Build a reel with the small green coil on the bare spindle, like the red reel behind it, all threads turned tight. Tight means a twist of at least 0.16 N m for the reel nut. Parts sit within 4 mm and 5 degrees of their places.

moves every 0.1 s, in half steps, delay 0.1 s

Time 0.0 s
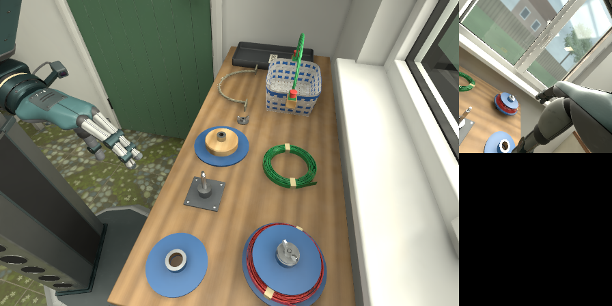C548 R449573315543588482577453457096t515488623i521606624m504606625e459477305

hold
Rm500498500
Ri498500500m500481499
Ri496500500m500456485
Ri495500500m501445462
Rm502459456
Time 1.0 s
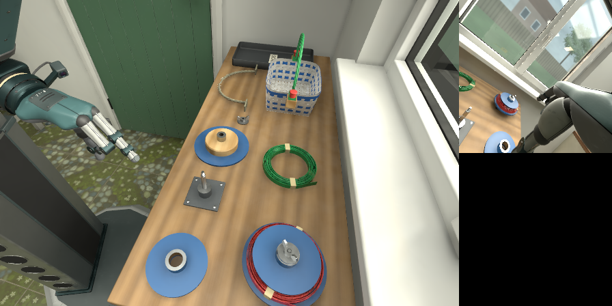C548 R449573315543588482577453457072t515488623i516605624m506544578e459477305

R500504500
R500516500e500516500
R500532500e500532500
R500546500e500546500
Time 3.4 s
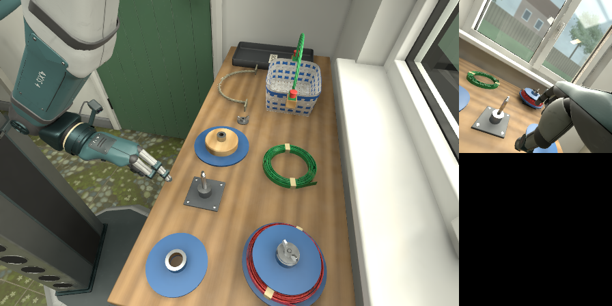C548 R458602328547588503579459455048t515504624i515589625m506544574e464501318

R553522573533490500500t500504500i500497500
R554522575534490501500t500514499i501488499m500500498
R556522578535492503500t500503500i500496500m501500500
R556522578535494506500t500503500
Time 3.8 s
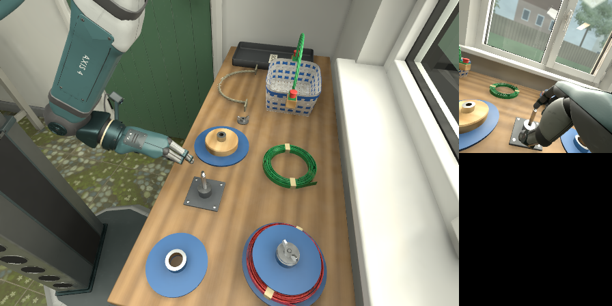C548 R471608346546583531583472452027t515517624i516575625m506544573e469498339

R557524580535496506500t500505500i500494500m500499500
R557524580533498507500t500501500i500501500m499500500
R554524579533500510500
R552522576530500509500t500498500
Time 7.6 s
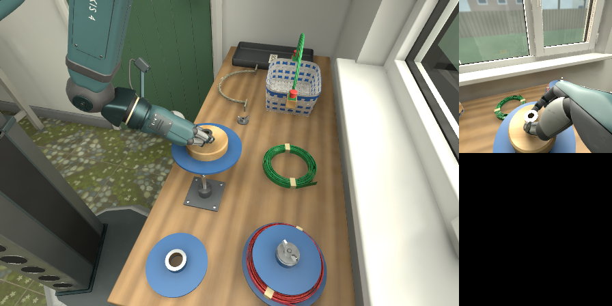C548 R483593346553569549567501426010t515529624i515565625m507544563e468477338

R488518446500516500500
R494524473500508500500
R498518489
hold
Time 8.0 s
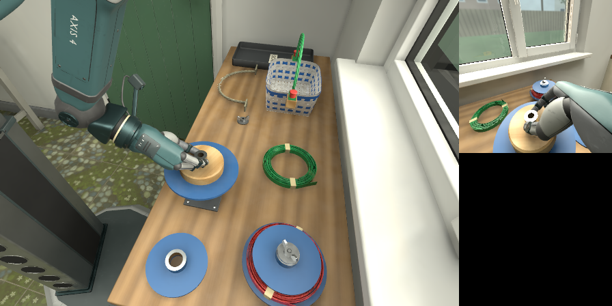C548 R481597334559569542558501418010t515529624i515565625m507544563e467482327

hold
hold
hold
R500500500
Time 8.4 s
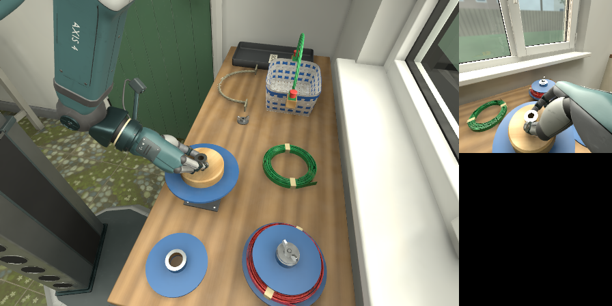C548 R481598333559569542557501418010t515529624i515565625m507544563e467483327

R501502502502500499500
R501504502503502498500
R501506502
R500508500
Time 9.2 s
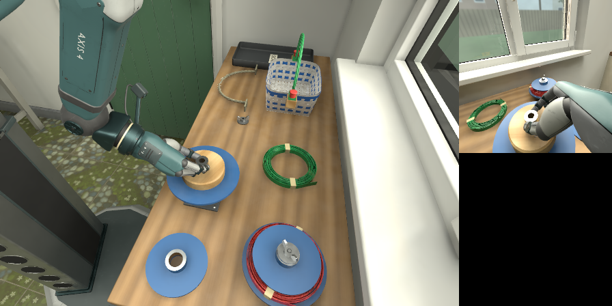C548 R482601334560568542557501418010t515529624i515565625m507544563e468487327

R499512498
R499510498
R498512501
R498514501
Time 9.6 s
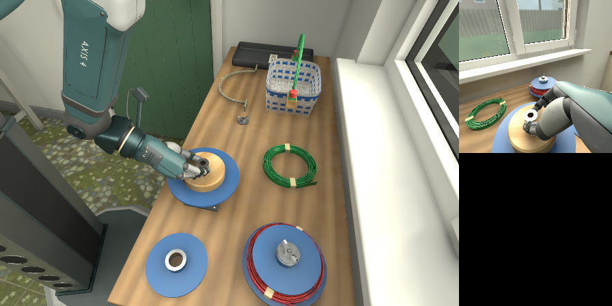C548 R482603334560568542557501418010t516529624i515565625m507544563e468489327

R500510500
R500508500
R500510500
R500512500
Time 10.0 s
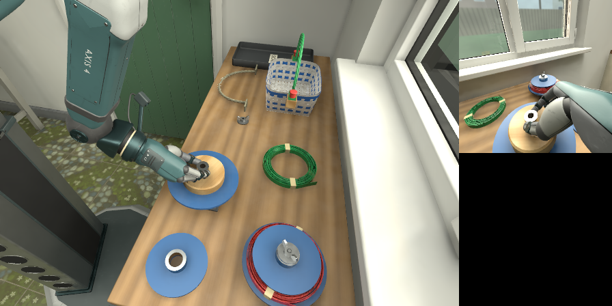C548 R482605334560568542557501418010t515529624i515565625m507544563e468491327

R499512498
R499510498
R500510500
R500510500
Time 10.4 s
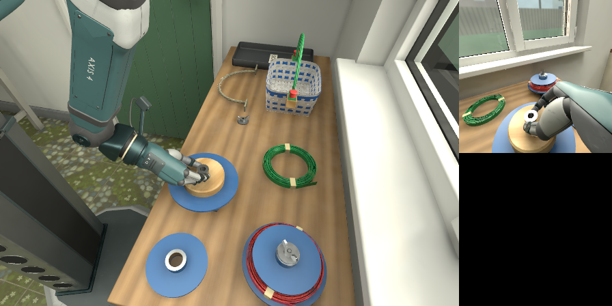C548 R482608334560568542557501418010t515529624i515565625m507544563e467494327

R500510500
R500510500
R500510500
R500510500
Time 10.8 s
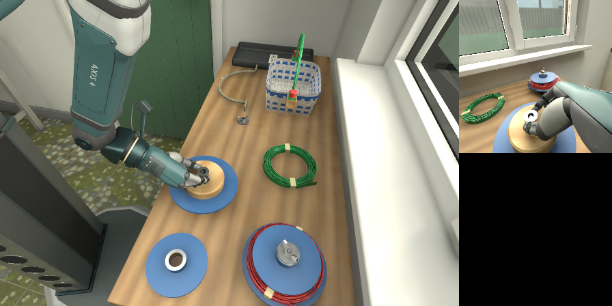C548 R482610334560568542557501418010t515529624i515565625m507544563e467496327

R502512499
R502512499
R502510499
R500510500
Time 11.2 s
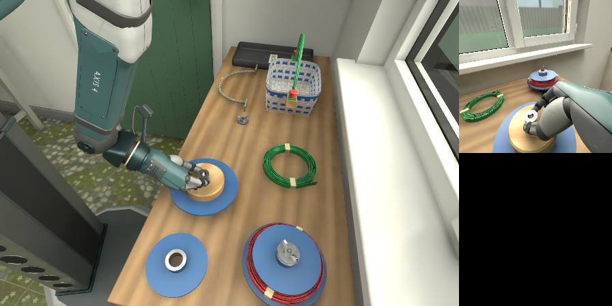C548 R482613334560568542557501418010t515529624i515564625m507544563e467499327

R500512500
R500512500
hold
hold
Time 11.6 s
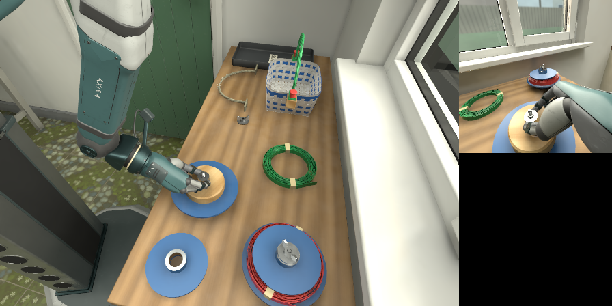C548 R482615334560568542557501418010t515529624i516564625m507544563e467501327

R500500500
hold
hold
hold
R500498500
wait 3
R500500500t503515496i502487496m500501500
Rt501507498i501494498
Rt500499500i500501500m500499500
Rt500498500i500502500m500499500
Rt500496500i500504500
Rt500491500i500509500m500500503
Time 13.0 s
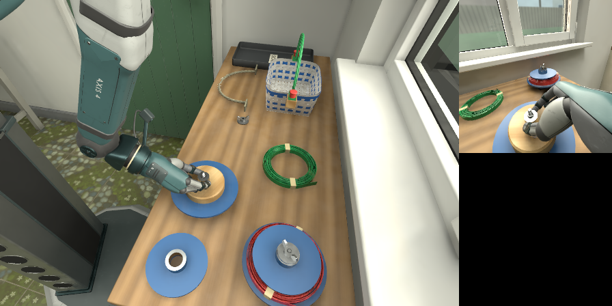C548 R482615334560568542557501418013t515527624i516567625m507544563e467501327

Rt500491500m500500506
Rt500494500m500500506
Rm500500506
Rm500500505
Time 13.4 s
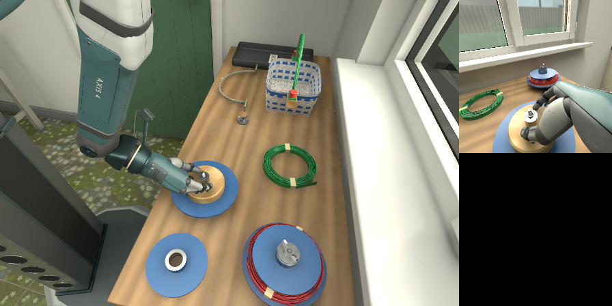C548 R482615334560568542557501418026t515519624i516575625m507543568e467501327

Rm500500504
hold
hold
R500472500t500499500i500501500m500500501
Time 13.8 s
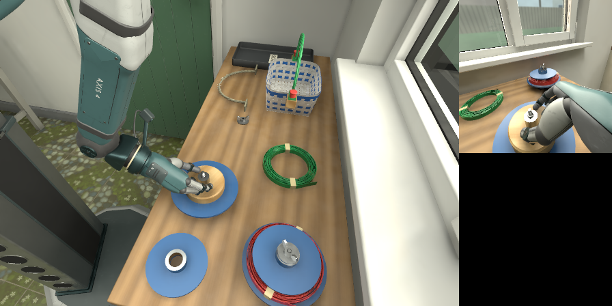C548 R482615334560568542557501418026t515518624i516575625m506543573e467501327

R506448501
R527448516499494498500
R551470534498486497500
R569500546496482498500
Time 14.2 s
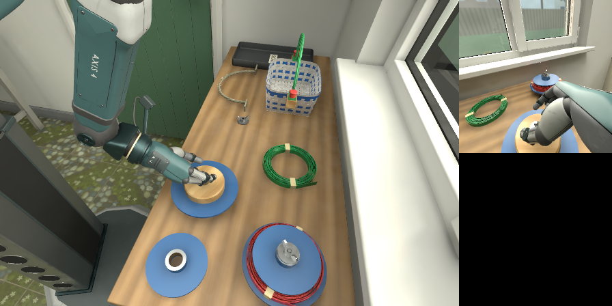C548 R485607336559568544559500420027t515517624i515576625m506543574e468492328

R577524552496482498500
R580534553498482497500
R580536553498484497500
R581536554498484497500
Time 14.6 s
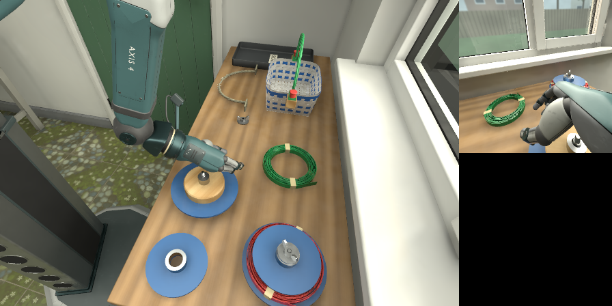C548 R503613348554568550570497429028t515517624i515576625m506543574e469493340

R580536553496486498500
R576536550496486498500
R570532548498488497500
R557526539498492497500
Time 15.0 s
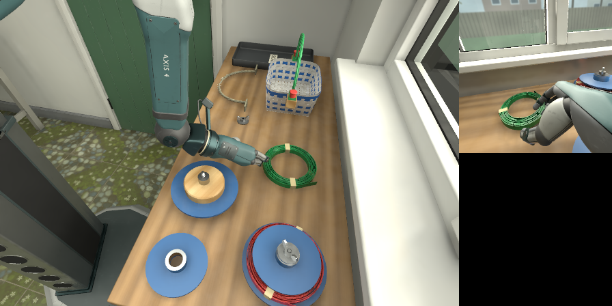C548 R520620359550568554577494436028t515517624i515576625m506543574e468500348

R541518526499494498500
R520510513
R507502503
hold
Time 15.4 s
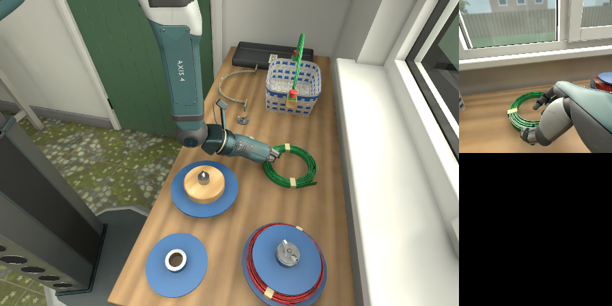C548 R525623363549568555578493438028t515517624i515576625m506543574e468504350

hold
hold
R508518509500498500500
R515536516500496500500t500506500i500495500
R514540515t500512500i500489500
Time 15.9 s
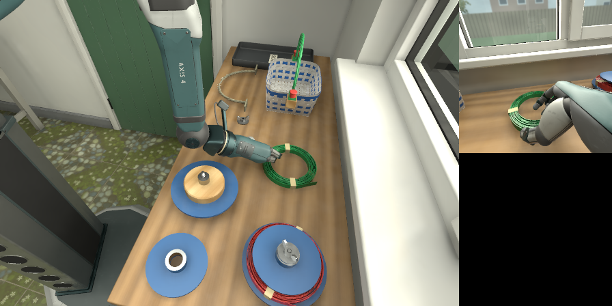C548 R527626365549568555579493439026t515518624i516575625m506543574e467508350

R508532509i500489500
R502518503t500510500i500489500
Rt500504500i500495500
Rt500503499i500497499m500500499
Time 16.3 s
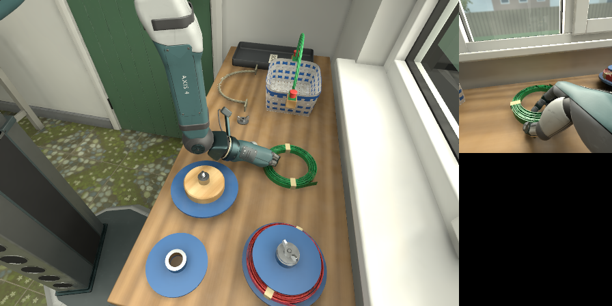C548 R528630366548568556579493440011t515528624i515565625m507543574e465512351

Rt500508497i501492497m500500497
Rt500505498i501495498
Rt500507499i501493499m500500497
R500496500t500507499i501494499m500500497
R500472500m500500497
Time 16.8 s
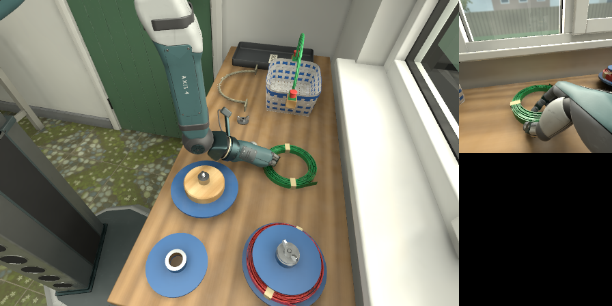C548 R528630366548568556579493440010t515529624i516564625m507543571e465512351

R499442498i501493498m500500497
R489418495
R472406490501502502500t500508498i501491498m500500497
R456406484502504503500t500510497i501490497m500500497
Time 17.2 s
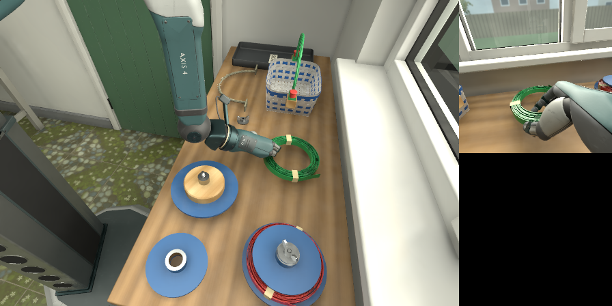C548 R526618365548568555579493439010t515529624i516564625m507544568e468501351

R442414478504506502500t501512497i502488497m500500497
R427432474505508504500t501513496i502486495m500501497
R413452469506510506500t501514496i503485495
R403470466506510506500t501515496i502484495
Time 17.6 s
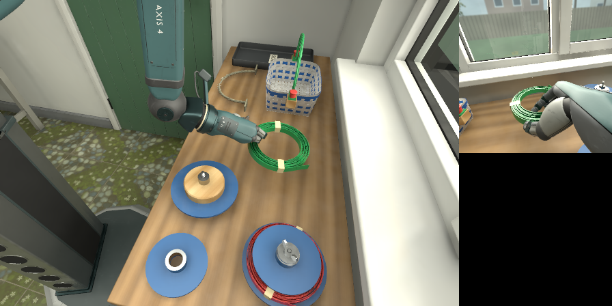C548 R513601360549568555576497435009t515530624i515564625m507544564e469482348

R399480463506512506500
R399484463507514507500
R399488463507514507500
R398492462506516506500
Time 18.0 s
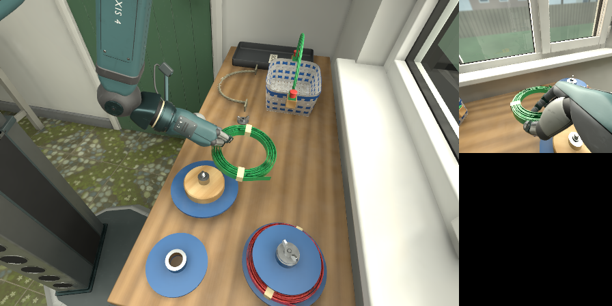C548 R489597351551568553569505428009t515530624i515564625m507545563e469478342

R404500463506516506500
R427528474505512504500
R456558484504508502500
R481562493
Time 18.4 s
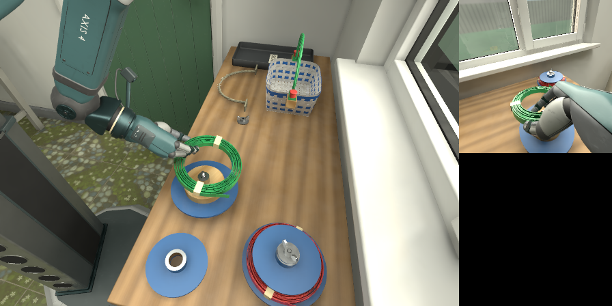C548 R473602345554567551562509422009t515530624i515564625m507545563e469489336

R493548497
R499526498
Rt500512497i502486496
Rt500507498i502491497
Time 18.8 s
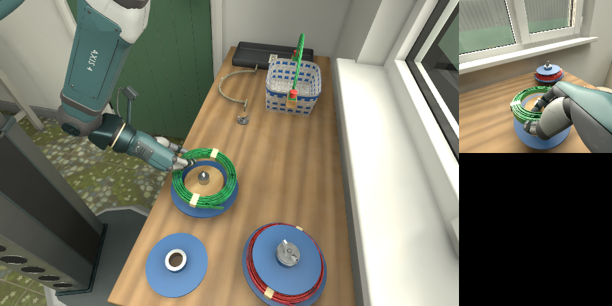C548 R473608345554567550561509422009t515530624i515564625m507545563e469496336

Rt499505499i501493498
hold
R500500500500500500500
Rt500507498
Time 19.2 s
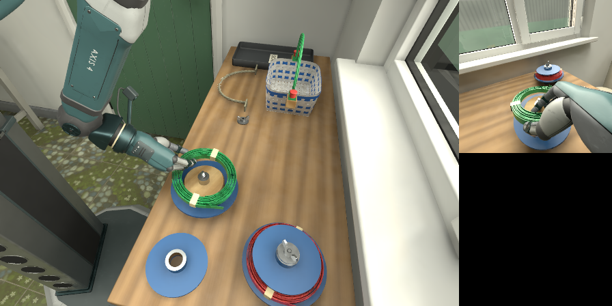C548 R473608345554567550561509422011t515529624i515564625m507545563e469496336

hold
hold
R497502499498500497500
R497506499498500494500
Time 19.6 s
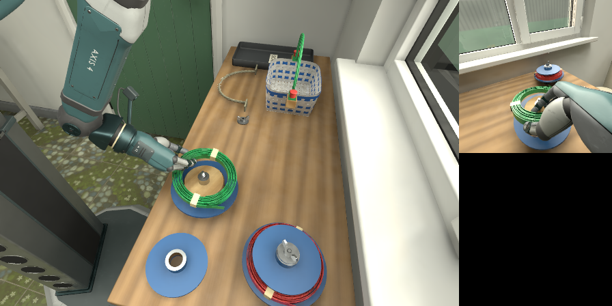C548 R473608345554567550561509422010t515529624i515564625m507545563e469496336

R497510499
R499510498
R500510500
R498510501
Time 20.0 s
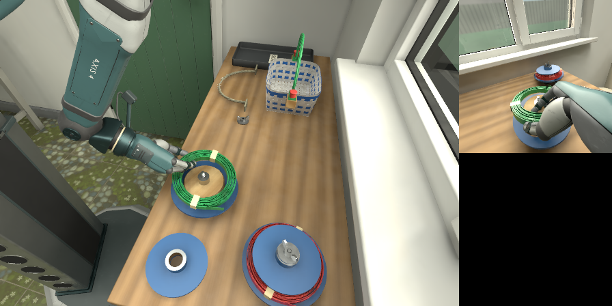C548 R472611345556566550562507422010t515529624i515564625m507545563e468500336

R497508502
R495508503500498500500
R496508505
R496508505
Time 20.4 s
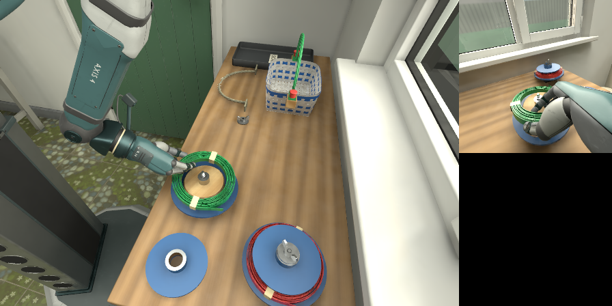C548 R472612345555566551562508422010t515529624i515564625m507545563e468501336

R497508502
R497508499
R500508500
R500508500
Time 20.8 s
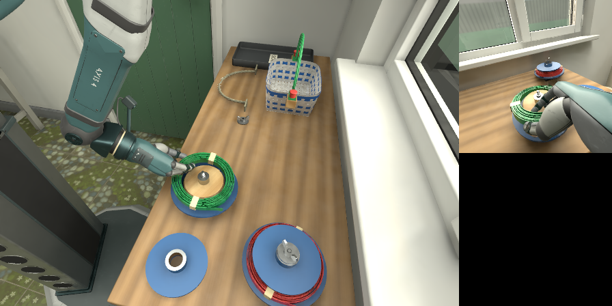C548 R471614346555566551562508422010t515529624i515564625m507545563e468503337

R500510500
R500510500
hold
hold
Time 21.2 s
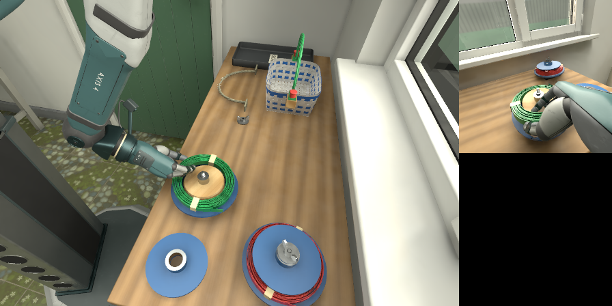C548 R471616346555566551563507422010t515529624i515564625m507545563e467505337

Rt500509498i501491498
hold
Rt500504499i500496499
Rt500499500i500501500
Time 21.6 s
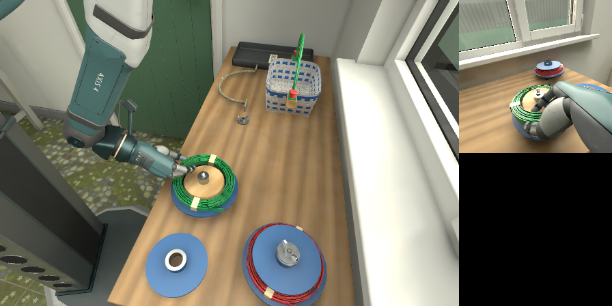C548 R471616346555566551563507422010t514529624i515564625m507545563e467505337

Rt500497500i500503500
Rt500495500i500505500
Ri500505500
Ri500505500
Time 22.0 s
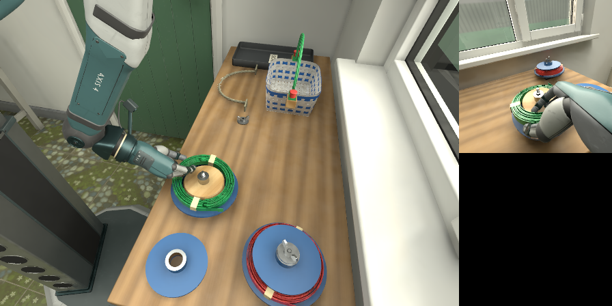C548 R471616346555566551563507422016t514524624i516566625m507545563e467505337

Ri499505501
Ri499505501
Ri499506501
hold
Ri499507501
hold
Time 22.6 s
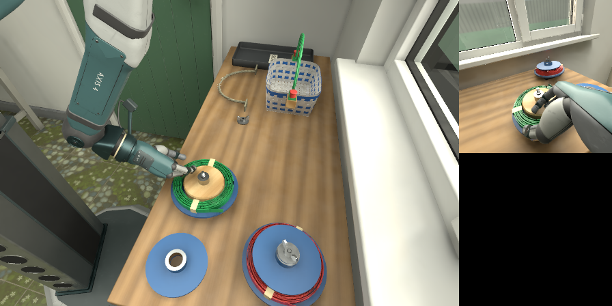C548 R471616346555566551563507422018t514523624i516568625m507545563e467505337

R501500497t501497500i498510501m500500502
R500484488500504500500t501487500i498522500m500499506
R497464473498508501500i498523499m500498507
R493472442497518499500i500511499m500499507
R487494411496528498500i501499500m499500505
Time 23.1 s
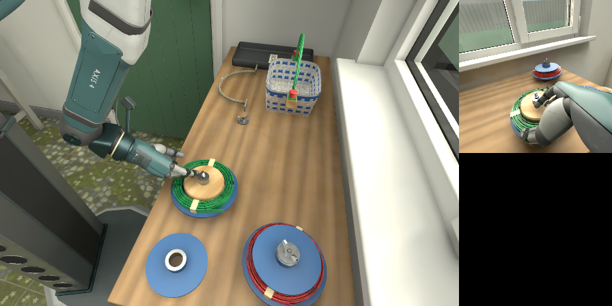C548 R471612343556567549560507421036t515514624i514586625m507543568e468502334

R483510391496534501500i501494501m499501504
R485514386496534501500
R485514386494534502500
R483516387494532502500
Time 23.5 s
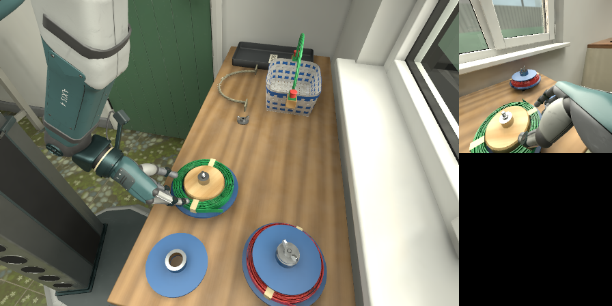C548 R469613322566567533541504409039t515510624i515585625m506544574e463503314

R484522388496532501500
R486528395496528501500
R486530413496522501500
R489528436497516502500
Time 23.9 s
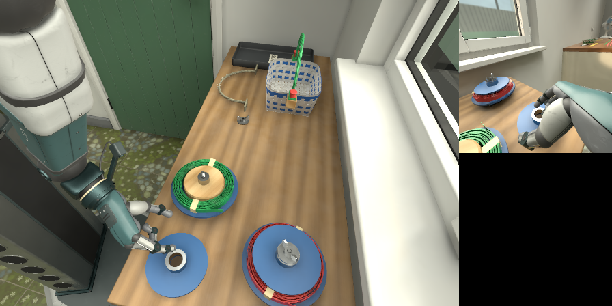C548 R466617299571569516520502402039t515510624i515584626m506544574e454504296

R492518462
R496506483498504501500
hold
hold
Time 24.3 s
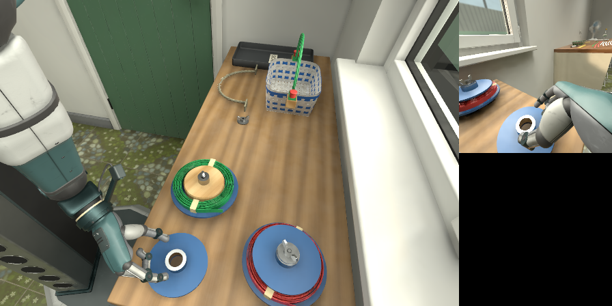C548 R465621290571569509513500401039t515510624i515584626m506544574e449506291

R498500501
hold
hold
R513518501500496500500
R524536503500494500500t500505501i500495500
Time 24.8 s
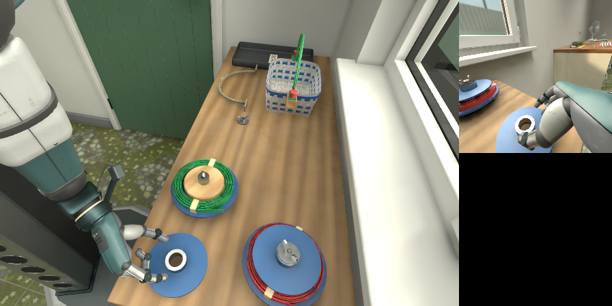C548 R465622290571569509513500401039t515510624i515584626m506544574e449506291

R522540505t500511501i500489500
R513530501t500511500i500489500
R506518501t500510500i500495500
Rt500498500i500494500
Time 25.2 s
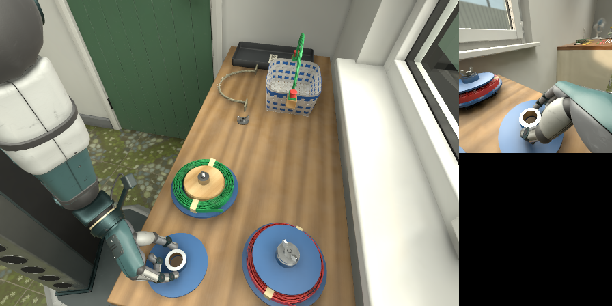C548 R469629290571569511516500401025t515519625i515575626m506544574e449512293

Rt501503499i501493499
Rt501509498i502486497m500500497
Rt501516496i502485496
Rm500500497
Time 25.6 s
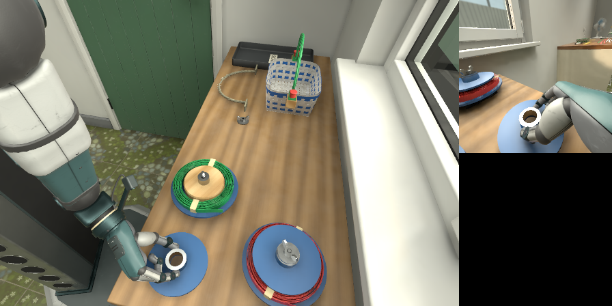C548 R469629291571569512516500401024t515519625i516572625m506544572e449513294

R500494500500500500500t501517497i501485497m501500497
R500470500m501500497
R501442504500498500500m500500497
R508418519501494502500
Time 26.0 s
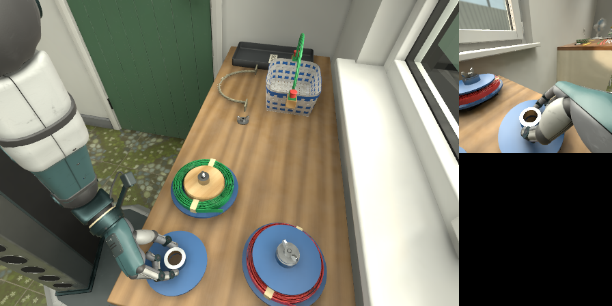C548 R469623291571569512516500401023t515520624i515572626m507544568e450507293

R514408539503490501500i502483496m500500497
R521416561507486500500
R526432576507480500500
R533450591508476502500m500501497
